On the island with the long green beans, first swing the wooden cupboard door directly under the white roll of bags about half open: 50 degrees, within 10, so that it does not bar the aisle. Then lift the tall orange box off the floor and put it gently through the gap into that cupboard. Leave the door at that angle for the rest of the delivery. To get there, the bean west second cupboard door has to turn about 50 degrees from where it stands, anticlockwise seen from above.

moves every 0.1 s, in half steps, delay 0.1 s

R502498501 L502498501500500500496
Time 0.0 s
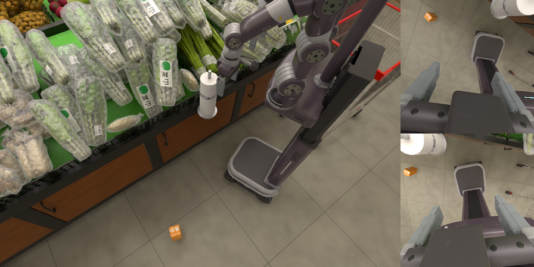C559 R566683484501600500554499584094e626591491 L526681415500600500554500584094e586589414

L498504503501500503500
R505500503 L493512507502500504496
R508500503 L482526512503500507500
R506498502 L469542517502500511496
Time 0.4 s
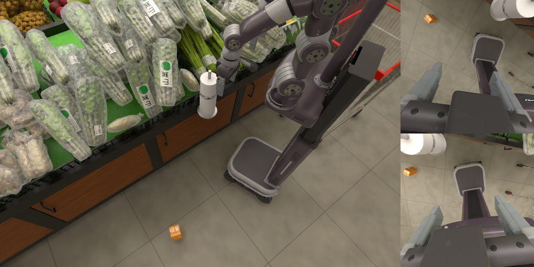C559 R566683484501600500554499584094e626591491 L524684417497600501554500584086e583589414

R507498500 L456558521501500516500
R509498501 L448570522502498518495
R511498502 L441578518502498521500
R513498502 L439580514501498523496
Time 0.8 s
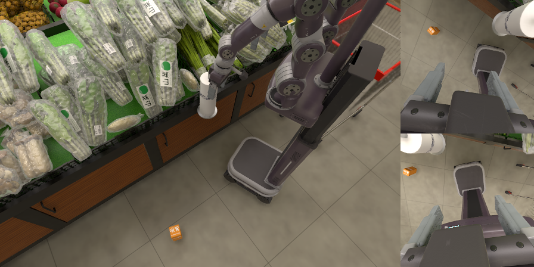C559 R568682484501600500554499584094e628591492 L513699421486599502553506585077e569592416

R516500501 L440580510500500522500
R519500504 L441582505500502522496
R519498504e509502501 L442578504501504520500e404544509
R519498504 L443572505504504519500
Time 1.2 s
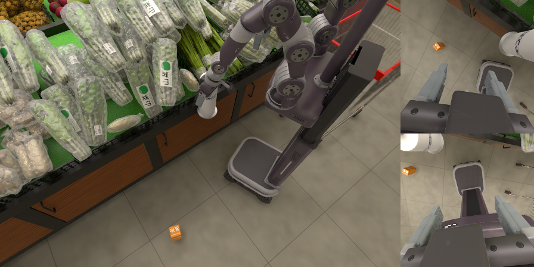C559 R571683485501600500554499584094e631590492 L500716422473596502553513584069e550600418

R520498502 L445572506505504518496
R522498503e512502501 L443576509509508516500e407564497
R525498503e513488502 L442578511513510516496e443538497
R525500503 L439578514515510517500
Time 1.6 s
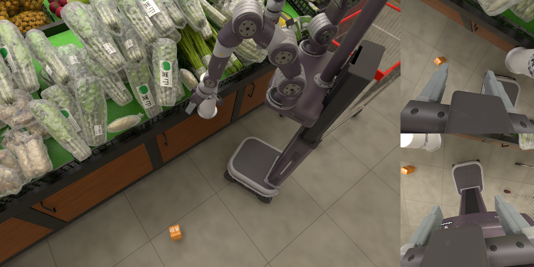C559 R575682485501600500554500584094e635589492 L487733423462592508555515582061e532614417

R525502503 L443580516516510516496
R520500502 L443580519520512514500
R519500504 L441578522523514513495
R518498502 L441578522524516511500
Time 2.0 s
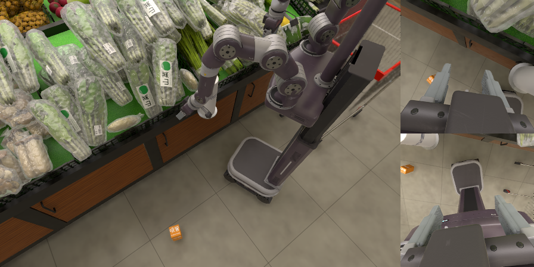C559 R579683486501600500554500584094e638589493 L474750427455586524561510579052e519634414

R516498501 L444576522525518510496
R514500500 L448572520525520510500
R513500502 L454566517520520509496
R511500502e504502501 L463552511515518506500e473580476
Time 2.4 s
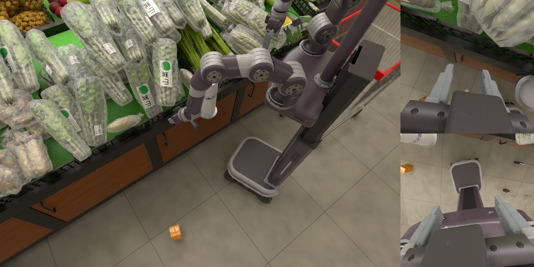C559 R582683486501600500554499584094e641589493 L462766431455578544571502570044e510656408

R511500502 L472538505509514504496
L484524501505510503500
L490512500503506502500
hold
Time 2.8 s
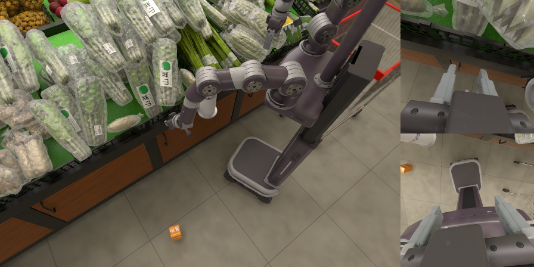C559 R583683486501600500554499584094e642589493 L457773432457575551577500564040e508665405

hold
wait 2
R504498501
R506498502 L503496502
R508498503
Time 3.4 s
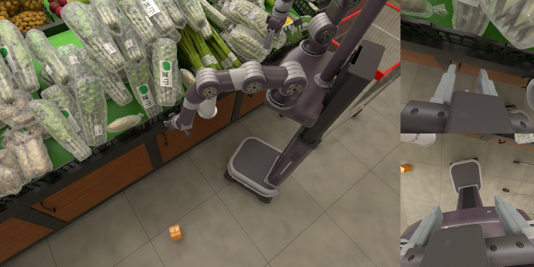C559 R583683486501600500554499584094e642589493 L457773432457575551576500564040e508665405

R506498502 L504496501
hold
hold
hold
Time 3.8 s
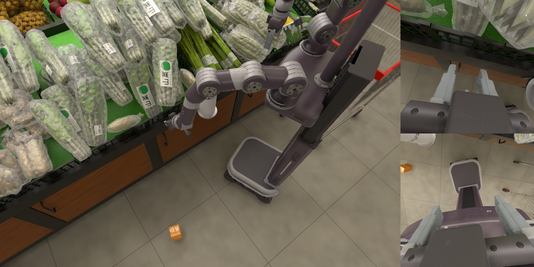C559 R583683486501600500554499584094e642589493 L457773432457575551576500564040e508665405

R504502501 L502500501
R504510501e500510500 L502508501e500510500
R504518501e502520501 L503516502e500520500
R503526502e503530499 L504524501e500528500
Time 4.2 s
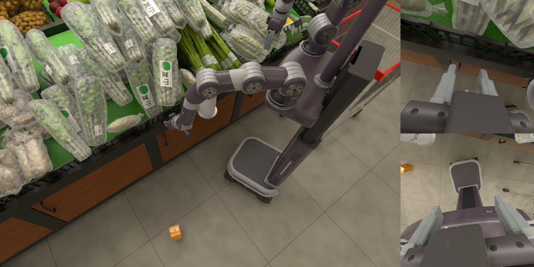C559 R583685486501600500554499584094e642591493 L457775432457575551576500564040e508668405

R503532502e502536501 L502530501e500534500
R504542501e500540500 L503540499e500544500
R503548499e496542499 L502548501e500550500
R502550501e496542499 L502548501e500552500
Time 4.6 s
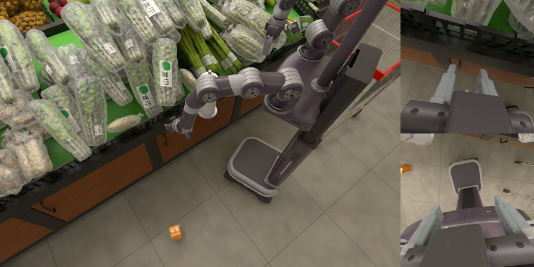C559 R583694486501600500554499584094e641599493 L457784432457575551576500564040e508677405

R503546502e497544501 L502544501e500548500
R504542501e500544500 L503540499e500542500
R504540501e502544501 L503538499e498542499
R504540501e500544500 L503538499e500542500
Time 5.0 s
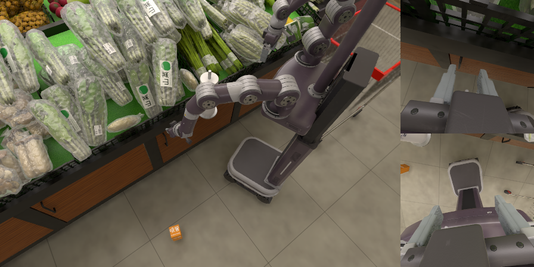C559 R583704486501600500554499584094e641608493 L457794432457575551577500564040e508686405

R502542501e500542500 L502540501e500544500
R502544501e498542499 L502542501e500546500
R503542502e500542500 L502540501e500542500
R504542501e500542500 L502540501e500542500
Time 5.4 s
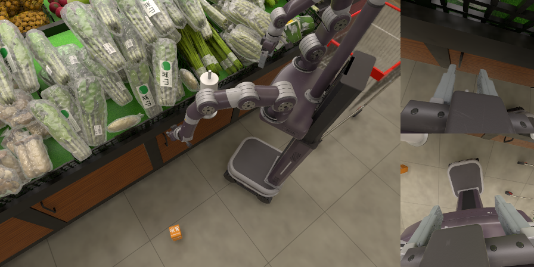C559 R583713486501600500554499584094e641618493 L457803432457575551576500564040e508696405

R504540501e502542501 L503538499e500542500
R504538501e503542499 L504536501e500540500
R502540501e500542500 L503538499e500542500
R502540501e500542500 L502540501e500542500
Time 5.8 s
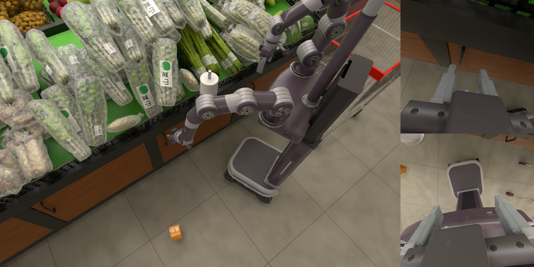C559 R583722486501600500554499584094e641627493 L457812432457575551577500564040e508705405

R503542499e500542500 L502542501e500544500
R504540501e502542501 L502538501e500540500
R504540501e500542500 L503538499e500542500
R503540502e500542500 L503538499e500542500
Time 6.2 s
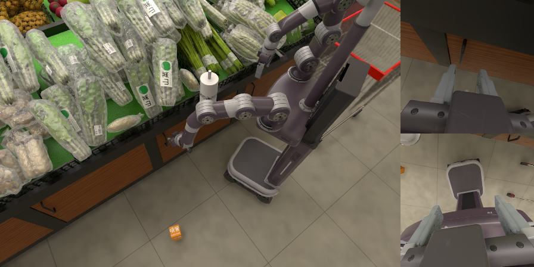C559 R583731486501600500554499584094e641636493 L457821432457575551576500564040e508714405

R502542501e500542500 L502540501e500542500
R503540499e502542501 L502538501e500542500
R503540499e500542500 L502540501e500542500
R503540502e500542500 L502538501e500542500
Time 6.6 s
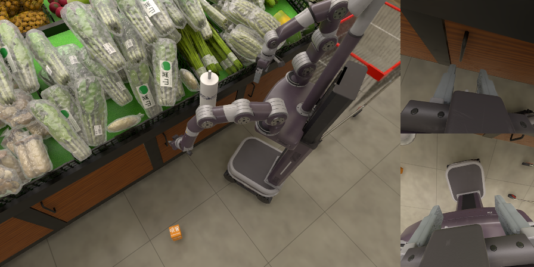C559 R583740486501600500554499584094e641645493 L457830432457575551576500564040e508723405

R503540502e502542501 L504538501e500542500
R504540501e502542501 L502538501e500542500
R504540501e500542500 L503540499e498542499
R503538499e502542501 L503536499e498540499
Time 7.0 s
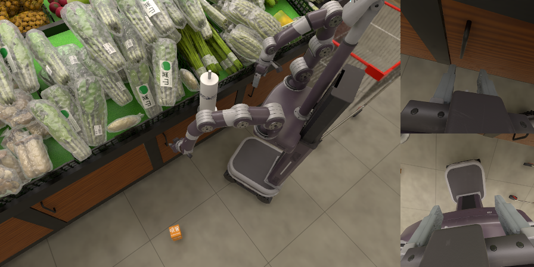C559 R583749486501600500554499584094e641654493 L457839432457575551577500564040e508732405

R502532501e504542501 L500530500e500532500
R502524501e507536500 L502522501e500526500
R504514501e504522501 L502512501
R504506501 L502504501
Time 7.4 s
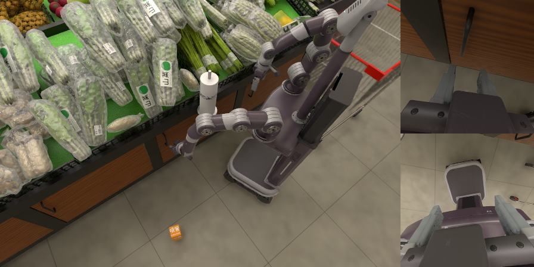C559 R583754486501600500554499584094e642661493 L457844432457575551576500564040e508737405

hold
hold
hold
hold
L497502505
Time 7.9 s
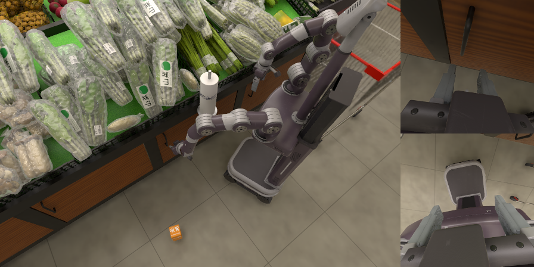C559 R583755486501600500554499584094e642661493 L457845432457575551576500564040e508737405

L489508512
L477516523
L466522532
L460528540
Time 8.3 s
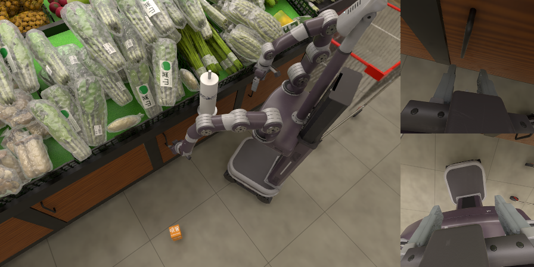C559 R583755486501600500554499584094e642661493 L453847435457575551577500564040e507743409

L457528541
L463524535
L471518528
L478514521
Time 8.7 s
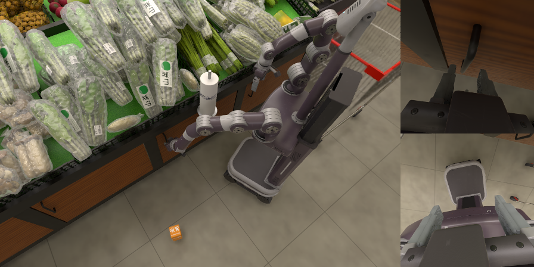C559 R583755486501600500554499584094e642661493 L445853443457575551577500564040e508753414

L484510516
L489504509
L494502505
hold
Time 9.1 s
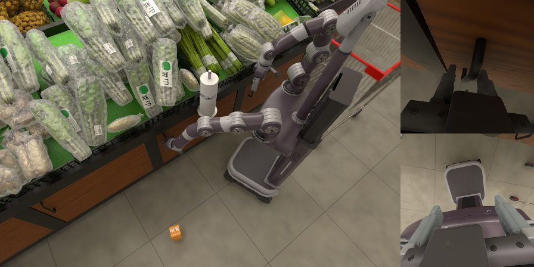C559 R583755486501600500554499584094e642661493 L441855446457574551576500565040e509758416

hold
hold
L503498499499500502460
hold
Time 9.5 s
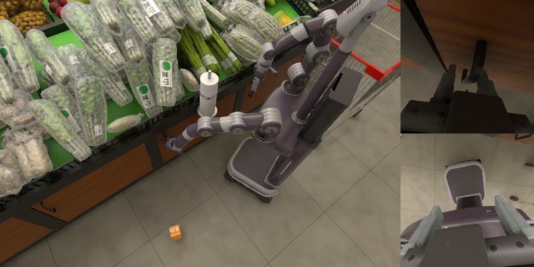C559 R583755486501600500554499584094e642661493 L441855446456574551576500565031e509758416

L502498501500500500500
hold
hold
hold
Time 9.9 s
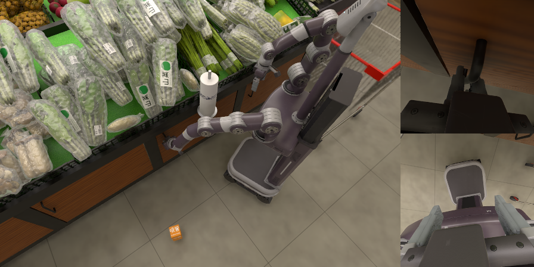C559 R583755486501600500554499584094e642661493 L441856446456574551576501565015e509758416

L504498498
L506498495
L510498490500498500500
L517496483
L528496470500494500500
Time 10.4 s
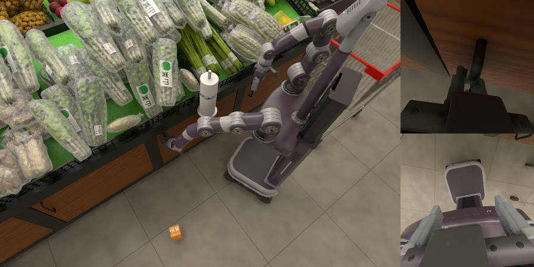C559 R583755486501600500555499584094e642661493 L442856445456574551576501565015e509756415

L537496460500494500500
L547496450501492498500
L557496442501490498500
L566496436501490498500
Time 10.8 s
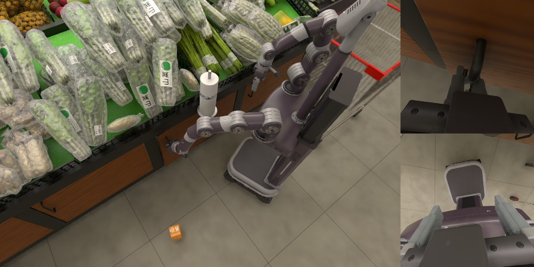C559 R583755486501600500554499584094e642661493 L450856436452574547571501570015e508750409

L569494436501490498500
L573494436501490498500
L574494439501490498500
L574494442501490498500
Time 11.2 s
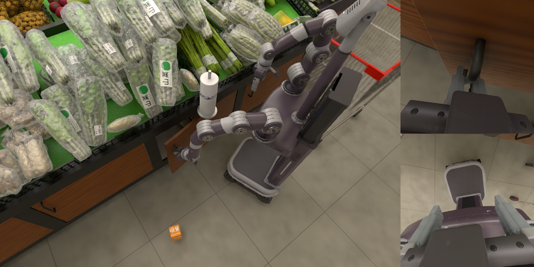C559 R583755486501600500554499584094e642661493 L465856422448574543564501577015e510745399

L577494444501488498500
L579494445501488498500
L580494448501490498500
L582494452501490498500
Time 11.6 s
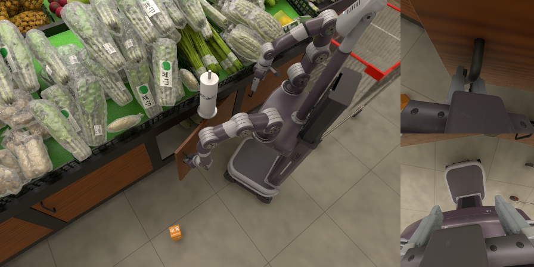C559 R583755486501600500554499584094e642661493 L482856410444574537556501583015e515744387

L582492455503488499500
L583492457503488499500
L586492460502488501500e545510424
L588492461500488500500
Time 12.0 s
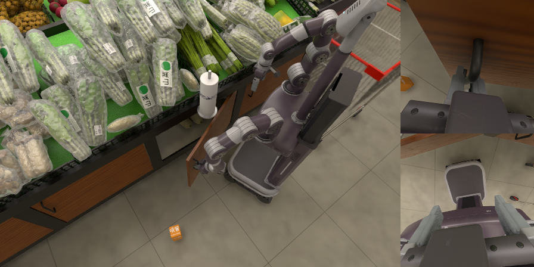C559 R583755486501600500554499584094e642661493 L500856400441574531547501588015e523746372

L590492465503488499500
L589492469503488499500
L588492471503488499500
L583492475503488499500
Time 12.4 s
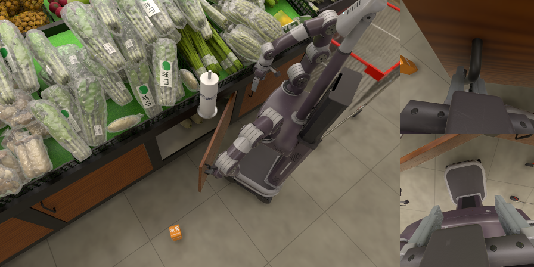C559 R583755486501600500554499584094e642661493 L519857393438574525539501592015e540751356

L575492479501490498500
L562492484501492498500
L547492489503494499500
L532492493503496499500
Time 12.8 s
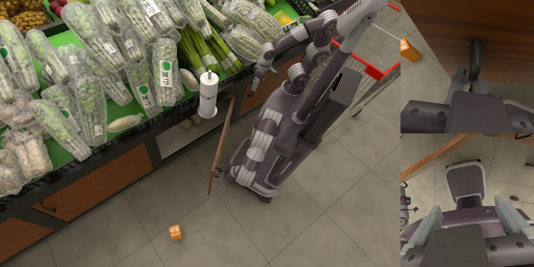C559 R583755486501600500554499584094e642661493 L534857389436574521532501595015e560753346

L522492496
L514492497503498499500
L511492498
hold
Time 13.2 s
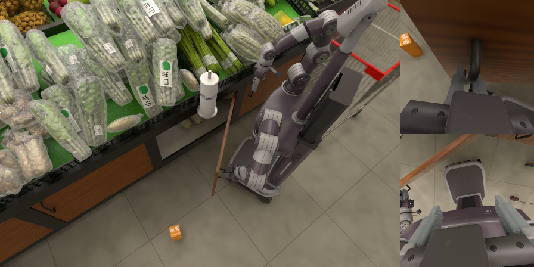C559 R583755486501600500554499584094e642661493 L538857388436574520530501595015e566754344

hold
hold
L504492498
L507492497500500500520
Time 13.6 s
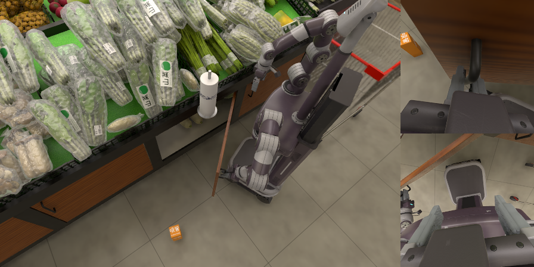C559 R583755486501600500554499584094e642661493 L538857388436574520530500595015e567754344

hold
hold
L503492499
hold
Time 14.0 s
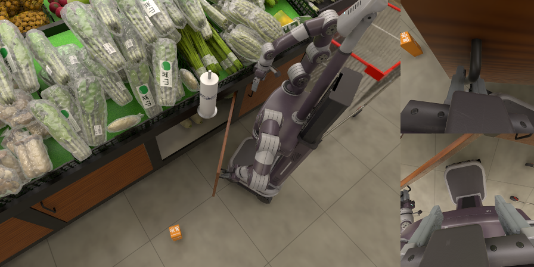C559 R583755486501600500554499584094e642661493 L539856387436574520530500595033e568754343

hold
hold
hold
hold
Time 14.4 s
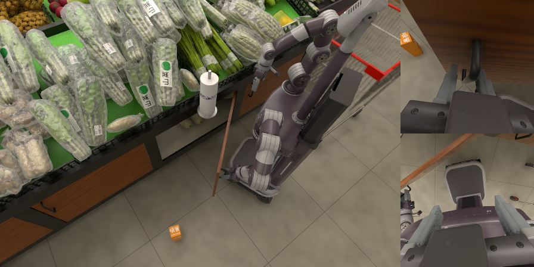C559 R583755486501600500554499584094e642661493 L539856387436574520530500595035e568753343

L504498501
L509498497
L519498494
L527498489501500498500
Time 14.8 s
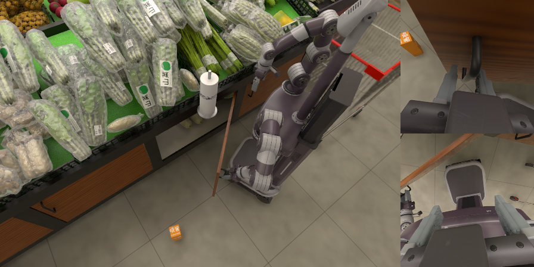C559 R583755486501600500554499584094e642661493 L541856387436574520530500595035e572753342

L539496478501502491500
L548494465501504484500
L538492451503502475500
L520492443503500468500
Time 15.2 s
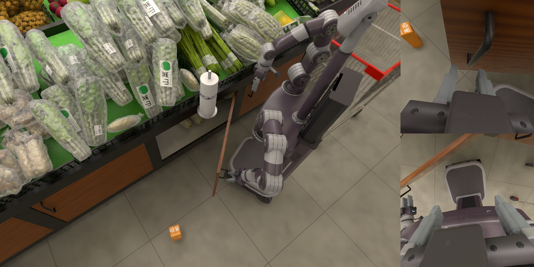C559 R584755486501600500554499584094e642661493 L550855379444580522531495595035e580746339

L493486429499496470500
L468482420494490477507
L446478419492484487500
L433476425491482499507
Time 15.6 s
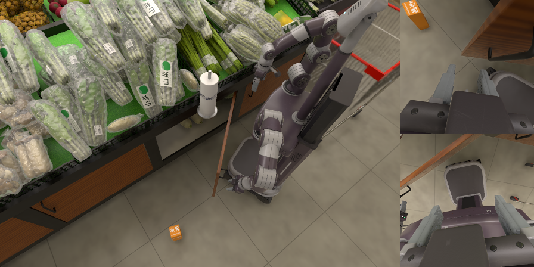C559 R583755486501600500554499584094e642661493 L545852363457589516523493597042e566732340

L421476431492482509500
L415474437494482515508
L412470441495484521500
L411468446495484525507
